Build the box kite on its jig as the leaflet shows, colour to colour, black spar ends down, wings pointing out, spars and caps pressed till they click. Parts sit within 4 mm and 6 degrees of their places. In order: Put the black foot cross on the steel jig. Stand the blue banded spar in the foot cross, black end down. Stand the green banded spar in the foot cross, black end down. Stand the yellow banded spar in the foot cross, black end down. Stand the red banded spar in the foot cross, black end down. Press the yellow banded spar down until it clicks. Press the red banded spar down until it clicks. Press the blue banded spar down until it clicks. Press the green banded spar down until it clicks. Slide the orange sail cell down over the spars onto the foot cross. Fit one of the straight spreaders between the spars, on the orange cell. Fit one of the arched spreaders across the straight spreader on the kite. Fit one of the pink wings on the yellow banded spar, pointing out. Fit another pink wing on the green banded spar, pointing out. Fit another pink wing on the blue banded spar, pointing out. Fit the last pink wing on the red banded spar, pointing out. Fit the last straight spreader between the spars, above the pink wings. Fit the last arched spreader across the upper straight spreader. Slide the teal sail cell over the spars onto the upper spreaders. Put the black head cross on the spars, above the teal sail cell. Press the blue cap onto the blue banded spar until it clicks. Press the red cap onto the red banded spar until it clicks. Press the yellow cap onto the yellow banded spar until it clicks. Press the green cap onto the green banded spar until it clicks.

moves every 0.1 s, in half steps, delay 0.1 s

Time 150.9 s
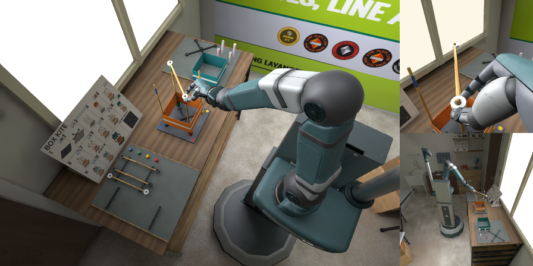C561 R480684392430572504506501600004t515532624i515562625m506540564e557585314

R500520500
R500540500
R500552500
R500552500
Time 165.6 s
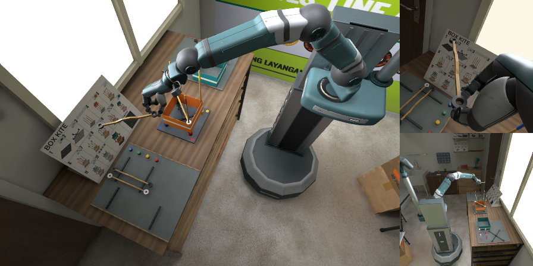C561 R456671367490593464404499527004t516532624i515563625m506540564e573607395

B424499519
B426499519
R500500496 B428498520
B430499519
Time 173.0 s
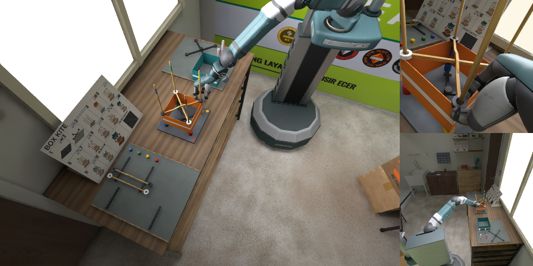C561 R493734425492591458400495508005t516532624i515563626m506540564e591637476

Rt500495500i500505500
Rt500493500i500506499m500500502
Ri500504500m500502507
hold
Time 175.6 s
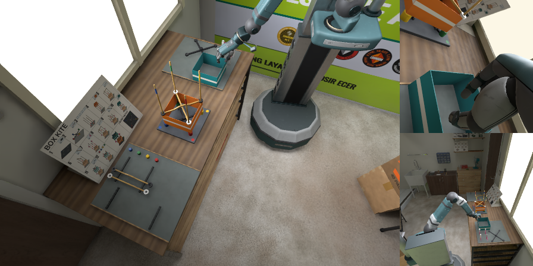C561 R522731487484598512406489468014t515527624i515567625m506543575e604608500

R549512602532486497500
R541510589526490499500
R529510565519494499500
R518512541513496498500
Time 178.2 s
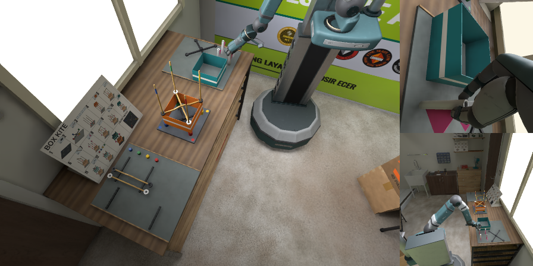C561 R535743514481591536411500455003t515534625i516560626m506543575e600611510

Rt500506498
Rt501507498i501493498m500500497
Rt500507498m500500497
Rm500500497
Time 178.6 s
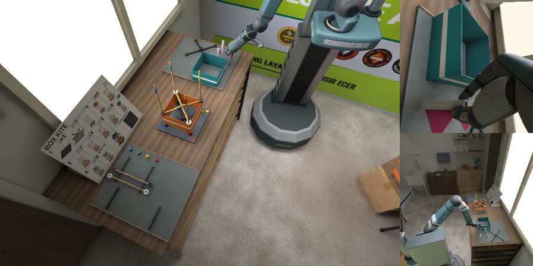C561 R535743514481591536411500455002t515534624i516559625m506543572e600611510

Rm499500498
Rm499499498
hold
hold
Rm500499498
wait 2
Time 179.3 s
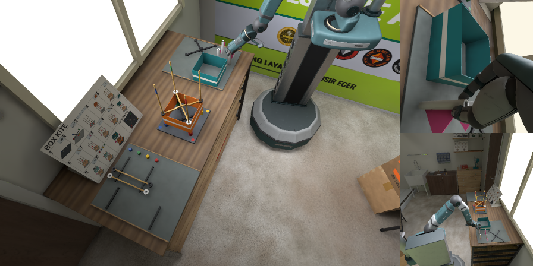C561 R535743514481591536411500455001t515535624i516559625m506542567e600611510

hold
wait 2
R500476500
R500452500
R501438498
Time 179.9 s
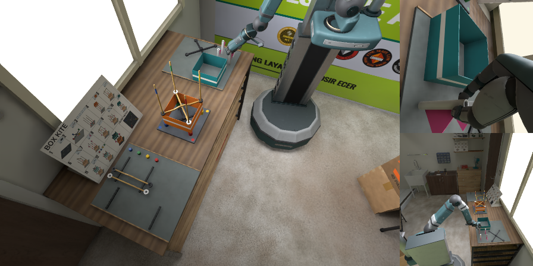C561 R535740514481591536411500455001t515535624i516559625m506542567e601610510

R498434496
R484430484501496498500
R471426467501490498500
R458422448501486498500
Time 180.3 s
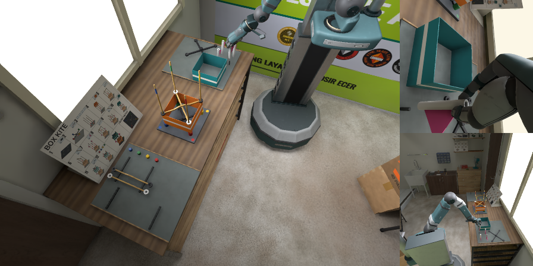C561 R533726511481591536412500453001t515535624i516559625m506542567e611601509

R449418433501486498500
R446418422501484498500
R445422415500484500500
R448428410499484502500
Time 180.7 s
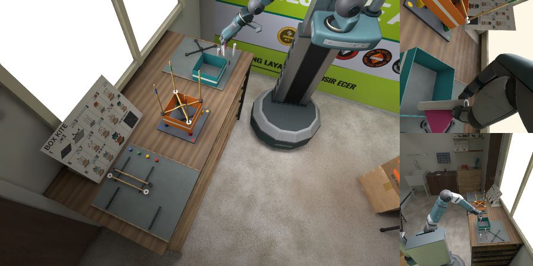C561 R522709497478591535418502443001t515535624i516559625m506542567e617597505

R449428408499484502500
R451430405499486502500
R454430404497486501500
R457430403499486502500
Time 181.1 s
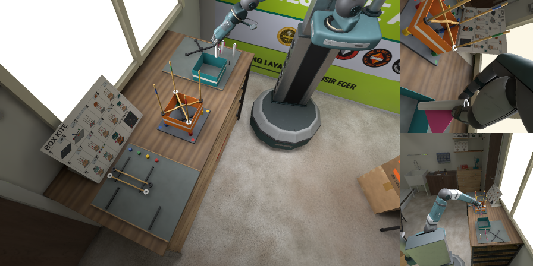C561 R513696481474591532423501436001t515535624i516559625m506542567e618597499

R459430403499486502500
R465430401500486500500
R468428400500486500500
R468428400499486502500
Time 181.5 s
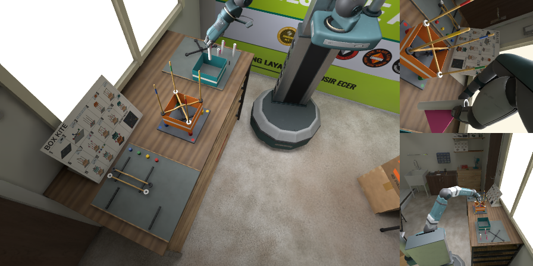C561 R504681461471591529430501428001t515535624i516559625m506542567e615599493

R470428400499488502500
R472428401499488502500
R474430402499488502500
R478440414499490502500
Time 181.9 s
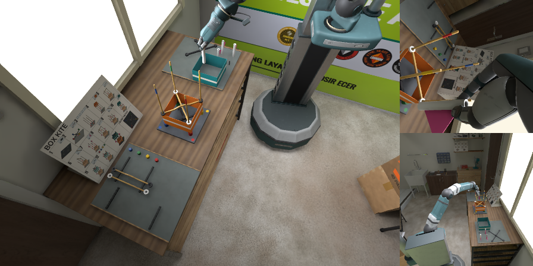C561 R497666441468591526438501422001t515535624i516559625m506542567e610605486

R482454427499492502500
R490474450499494502500
R495490469
R498498487
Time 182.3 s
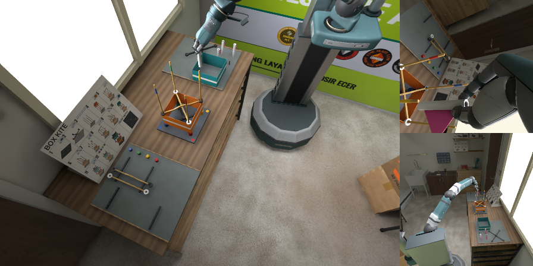C561 R493656425466591524443500418001t515535624i516559625m506542567e604615478

hold
hold
R500498500500500500500
hold
R500500500
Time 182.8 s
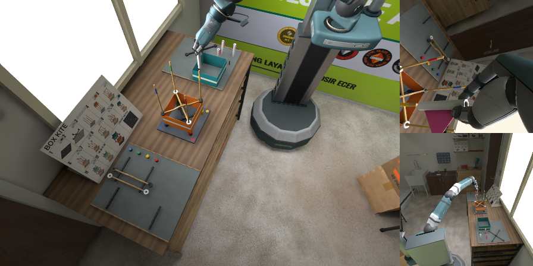C561 R493656424466591523443500418001t515535624i516559625m506542567e603617477

R500502500
R500508500495502504500
R500516500493504508500
R502518501494502506500
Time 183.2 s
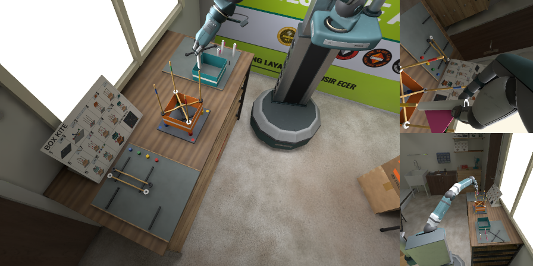C561 R493656424466591523443499418001t515535624i516559625m506542567e604616478

R502516501
R500514500
R500514500
R500516500
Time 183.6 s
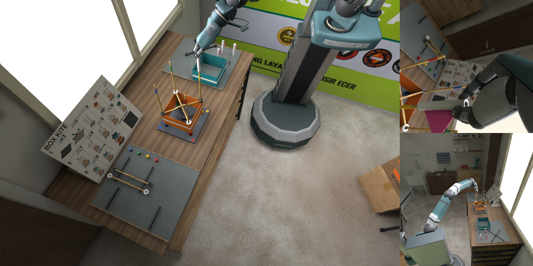C561 R493660424463591521442495419001t515535624i516559625m506542567e605613479

R500518500
R500514500
hold
hold
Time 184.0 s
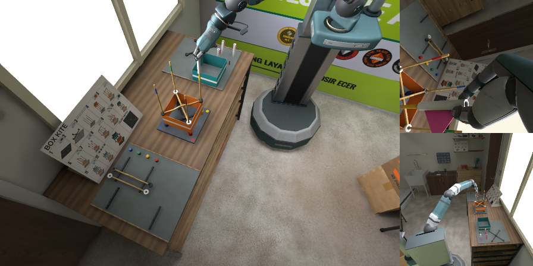C561 R493663424463591521442495419001t515535624i516559625m506542567e605614479

hold
R498506499499506490500
R496514500498514480500
R495522501489524475500
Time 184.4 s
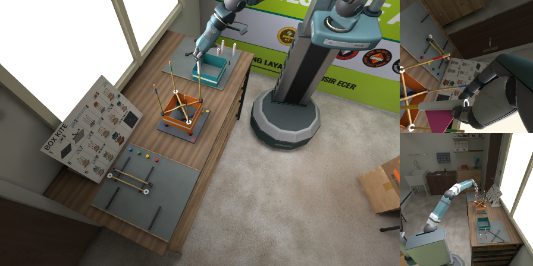C561 R493664424466592521441496420001t515535624i516559625m506542567e604615478

R495524501482534476500
R495524504476540477500
R495528504475542479500
R495528504474544481500
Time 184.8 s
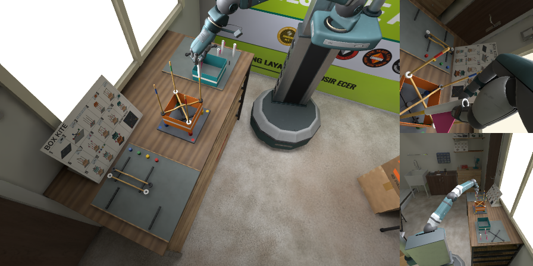C561 R493670424489599513422499438001t515535624i516559625m506542567e599623477

R495528504472546484500
R499528506470546487500
R499528506469544489500
R500528507468544491500
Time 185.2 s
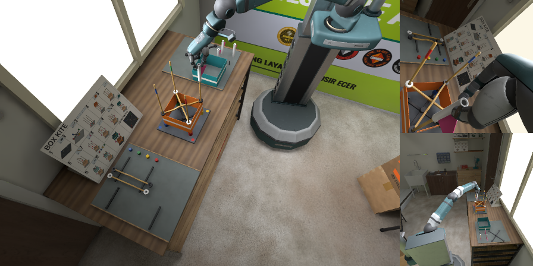C561 R492676424502600493406499467001t515535624i516559625m506542567e598624478

R500530507467544493500
R502530508465542496500
R502532508463542500500
R503532506464538502500
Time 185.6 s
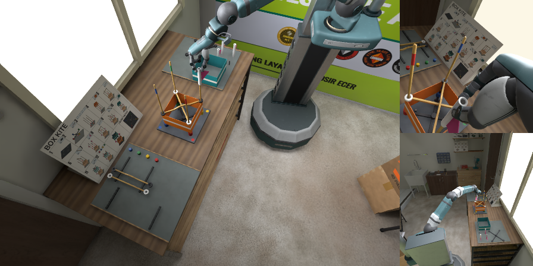C561 R492682425500595469400500498001t515535624i516559625m506542567e600618480

R503534506467532502500
R501538505476522502500
R501546503485514503500
R500560500
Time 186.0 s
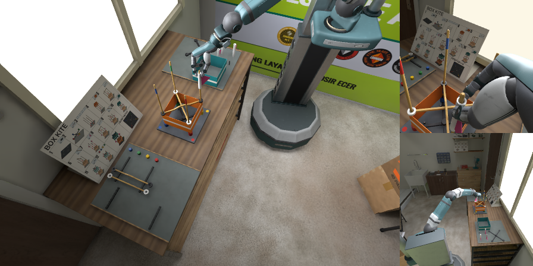C561 R493688425491587451401500517001t515535624i516559625m506542567e603615482

R500574500
R500572500
R501560503
R502544501
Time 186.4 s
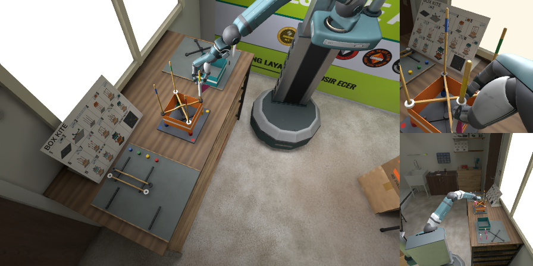C561 R492703425490585449402500520001t515535624i516559625m506542567e599619480

R502534501
R500528500
R499526502
R500514500
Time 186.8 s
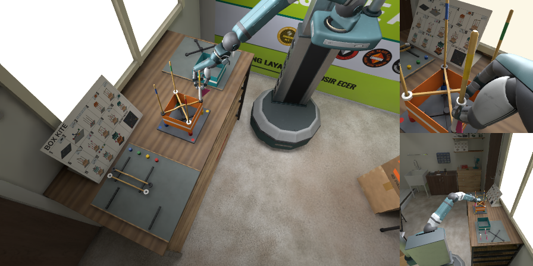C561 R493711425490585449402500520001t515535624i516559625m506542567e597623480

R500504500
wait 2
Rt500503499i500497499
Rt500501500i500500501
Rt500498500i500502500
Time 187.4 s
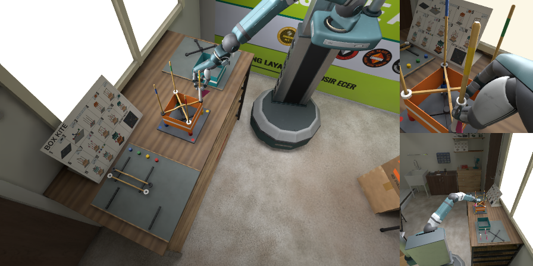C561 R493712425490585449402500520001t515534624i516559625m506542567e597624479

Rt500496500i500504500
Rt500493500i499507499m500500502
Rt500493500i499507499m500501504
Rt500496500i499505500
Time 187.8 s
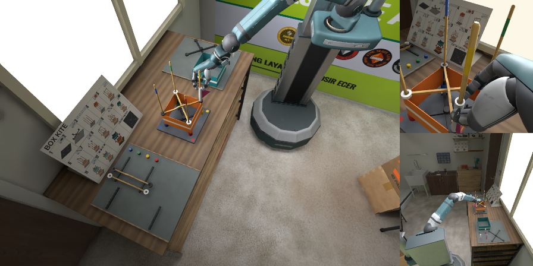C561 R493712425490585449402500520009t515529624i516564625m506542567e597624479

Rm501500502
Rm501500502
Rm500500502
Ri500499500m500500502
Rm500500502
Rm500501502
R501490505
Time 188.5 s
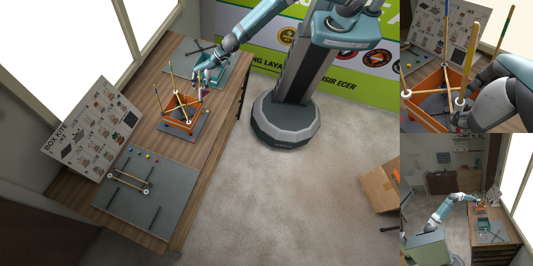C561 R493712425490585449402500520013t515527624i515568626m506542572e597624479

R504470516500502500500
R507462527500504500500m500501501
R510470534498506499500
R517492547497508501500
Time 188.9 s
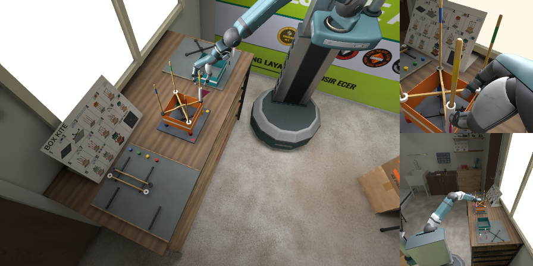C561 R494706429488585449402500522014t515527624i515568625m506543574e599620481

R524510567497512501500
R533522591495516501500
R540526606495518501500
R542530615495520501500
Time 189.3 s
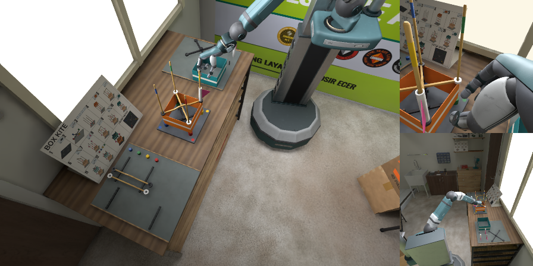C561 R498708442484584448404500529014t515527624i515567625m506544574e602613487

R543532617495522501500
R543534617494522503500
R543534617494522503500
R543534617495524501500
